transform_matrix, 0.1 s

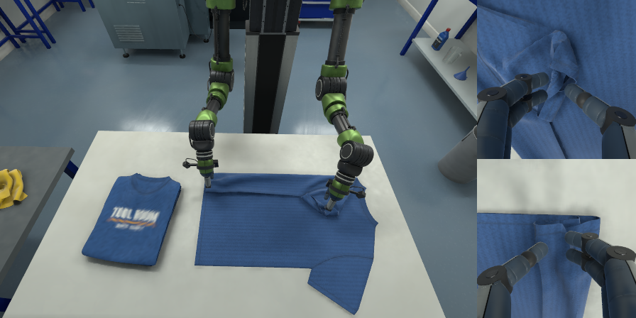R 554 -276 861, 1 0 -100, -100 -9 -1, 20, tips 0 -19 146, 12 18 147, -12 18 147. L 651 190 868, 0 0 -100, 89 -45 0, 19, tips 0 18 145, 12 -17 146, -12 -17 147. Base. Camera 1029 -154 1677, -58 0 -81, 0 100 0
right matrix: 0.095 -0.996 0.005 0.554 -0.996 -0.095 0.003 -0.276 -0.002 -0.005 -1.000 0.861; gripper: 0.020; thumb: 0.000 -0.019 0.146; index: 0.012 0.018 0.147; middle: -0.012 0.018 0.147
left matrix: 0.447 0.894 0.002 0.651 0.894 -0.447 0.000 0.190 0.001 0.002 -1.000 0.868; gripper: 0.019; thumb: 0.000 0.018 0.145; index: 0.012 -0.017 0.146; middle: -0.012 -0.017 0.147
base: 0.000 0.000 0.000

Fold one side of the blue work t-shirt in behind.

right matrix: 0.068 -0.998 0.004 0.537 -0.998 -0.068 0.003 -0.275 -0.003 -0.004 -1.000 0.850; thumb: 0.000 -0.020 0.145
left matrix: 0.493 0.870 0.001 0.624 0.870 -0.493 0.000 0.183 0.001 0.001 -1.000 0.860; thumb: 0.000 0.019 0.146; index: 0.012 -0.018 0.147; middle: -0.012 -0.018 0.147
